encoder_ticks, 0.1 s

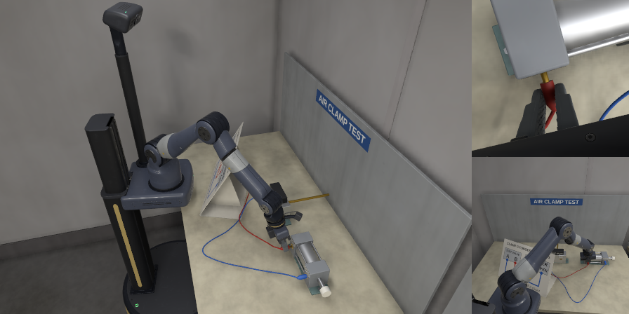R joints 39 60 68 7 36 -56, 546 -368 57, 26 -11 -96, 18 -97 16, 14. Torso joints 592. Base. Camera 329 -1244 1119, 4 82 -58, 100 -6 -3
2489,2735,2819,2133,2459,1416,14,592,0,0,2048

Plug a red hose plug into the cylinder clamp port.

2480,2743,2801,2127,2466,1429,0,592,0,0,2048
